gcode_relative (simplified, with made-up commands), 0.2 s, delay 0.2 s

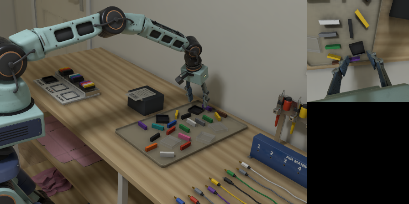R 810 -4 823, 35 10 -93, -29 96 0, 65. Base. Camera -224 -1047 1533, 54 71 -45, 81 -58 6

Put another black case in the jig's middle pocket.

G91 G1 X-0.1 Y0.2 Z-8.7
